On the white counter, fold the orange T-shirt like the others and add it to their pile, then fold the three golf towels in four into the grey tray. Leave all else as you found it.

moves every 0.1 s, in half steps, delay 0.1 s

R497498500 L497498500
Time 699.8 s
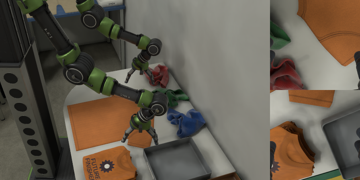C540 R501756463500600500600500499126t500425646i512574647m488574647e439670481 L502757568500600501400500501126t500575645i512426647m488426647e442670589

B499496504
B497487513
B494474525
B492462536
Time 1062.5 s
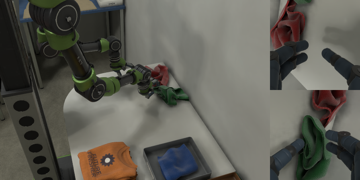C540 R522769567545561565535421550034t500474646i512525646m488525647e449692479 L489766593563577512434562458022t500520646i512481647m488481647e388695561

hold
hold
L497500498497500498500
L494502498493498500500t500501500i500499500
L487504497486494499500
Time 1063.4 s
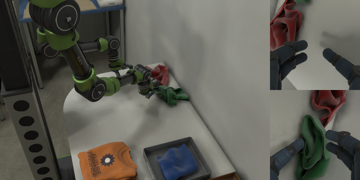C540 R522769567545561565535421550034t500474646i512525646m488525647e449692479 L487767593563577505437556447025t500522646i512480647m488480647e388695560

L478498496463482492500t500502500i500498500m500498500
R498500499498502499500 L481496495462482491500i500499500
R499500502496506499500t500501500m500499500 L485492496463482489500i500498500m500498500
R500500503494508498500 L487488497464482488500i500499500
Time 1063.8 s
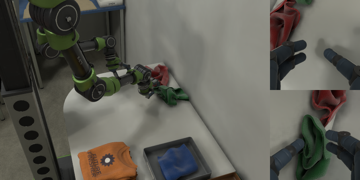C540 R522769567545562565535421550034t500474646i512525646m488525647e449692479 L484767592566575496445545430028t500523646i512478647m488478647e388695558

R501500506493510500500m500498499 L487484500465482486500t500501500i500498500m500498500
R501500506491510498500i500499501m500499500 L489478501465482483500i500499500
R501502508491512498500i500501501m500499500 L492474504465482483500t500502500i500498500m500498500
R503504510491512498500t500501500i500499500 L492470507466482482500
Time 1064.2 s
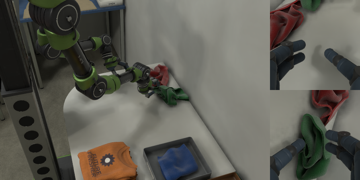C540 R523770568549564559538423552033t500475646i512525647m488524647e450692481 L482765592573568488456533417031t500524646i512476647m488476647e389695557

R505504514491512498500m500499500 L493468510469482478500t500502500i500498500m500498500
R506506515491512498500i500498500 L492464514468482476500
R507508518490510500500t500501500i500499500 L492462517470480474500t500502500
R508508519490510500500i500499500 L491458521471480472500i500499500
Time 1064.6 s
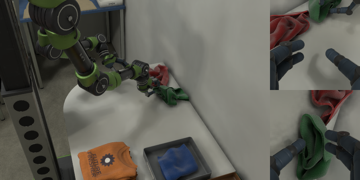C540 R524771570553566553540425553031t500475646i512524647m488523647e451690486 L481759594581556485468520407035t500526646i512474647m488474647e390695555

R510508520491512498500t500501500i500499500m500499500 L492456524472480474500i500498500m500498500
R509508522491512498500 L489454527476480472500
R509508522491510498500 L488454529478480470500t500501500
R510506520493510500500 L486456527481482473500
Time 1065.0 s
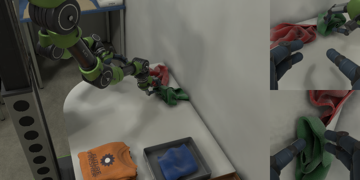C540 R525772573556568546543428554029t500476646i512523647m488522647e455687493 L480753597589543486480510403038t500528646i512473647m488473647e391695554

R507506518493508500500i500499500 L488460526483484477500
R505504514 L490468520488488483500t500501499
R503502510496504499500 L492478514493492487500
L495486506496496492500
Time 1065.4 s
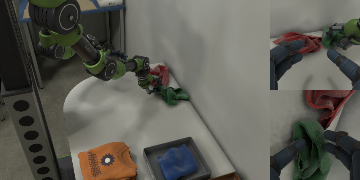C540 R527774577559570540546430555028t500477646i512522647m488522647e459683500 L479745603596528492491501400039t500529646i512472647m488472647e393695553

R500500500
hold
hold
R500498497
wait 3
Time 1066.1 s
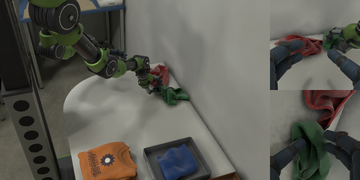C540 R527774577559570539546430555028t500477646i512522647m488522647e460681502 L478744603596526492492500400040t500529645i512472647m488472647e393695553

R498498496
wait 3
R504498501
R510500507
R514500511
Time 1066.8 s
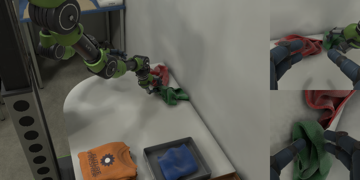C540 R527774577559570539546431555028t500477646i512522647m488522647e460681502 L478744603596526492492500400040t500529645i512472647m488472647e393695553

R516502512
R516500512
R513498510
R508498506
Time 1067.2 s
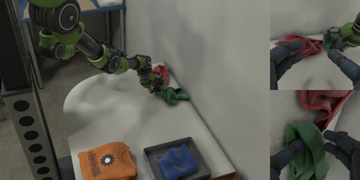C540 R530775580559570539546430555028t500477646i512522647m488522647e464677507 L478744603596526492492500400040t500529645i512472647m488472647e393695553

hold
R500498500
hold
hold
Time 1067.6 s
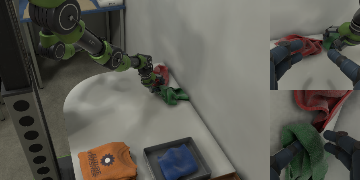C540 R531775581559570539546430555028t500477646i512522647m488522647e466675509 L478744603596526492492500400040t500529645i512472647m488472647e393695553

Rm500499500
Rt500505499i500496499m500496499
Rt500503500i500496500m500496500
R498500496t500507498i500495499m500495499
Rt500514494i500489496m500489496
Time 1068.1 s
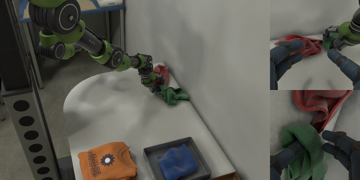C540 R531775581559570539546430555022t500480645i512519646m488519646e466675510 L478744603596526492492500400040t500529645i512472647m488472647e393695553

R496502495t500503499i500498499m500498499
R495502494t500510496i500491497m500491497
R495504494t500518491i500485494m500484494
R495504494t500523487i500480491m500480491
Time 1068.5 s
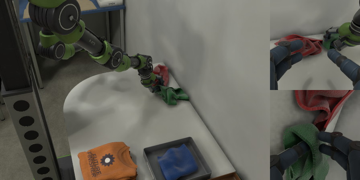C540 R531775580559570539546430555004t500490641i512511644m488511644e466675509 L478744603596526492492500400040t500529645i512472647m488472647e393695553

R495502494t500520489i500484493m500481492
R495502494t500520489
hold
Ri500485493m500481491
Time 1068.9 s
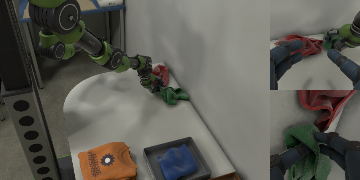C540 R530776580559570539546430555000t500492641i512507643m488510644e465675509 L478744603596526492492500400040t500529645i512472647m488472647e393695553

Rt500521488m500480491
hold
Ri500485493
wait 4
Rt500522488
hold
Ri500484492
Rm500479490
Rt500522487
hold
R498492496
R499486494503502500500
R499476492
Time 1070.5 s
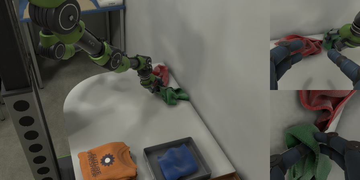C540 R530776580559570539546430555000t500492642i512507643m488511645e465676508 L478744603596526492492500400040t500529645i512472647m488472647e393695553

R499464492503504500500
R497454488506504499500
R495442486506504499500
R495434481507506498500
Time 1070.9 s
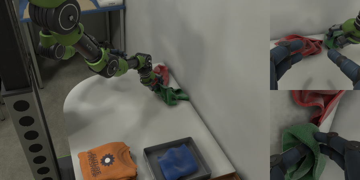C540 R530771579560570539547429553000t500492642i512507643m488510645e461681503 L478744603596526492492500400040t500529645i512472647m488472647e393695553

R493428480507506498500
R491424475507506498500
R488422473507506498500
R486418472508508496500
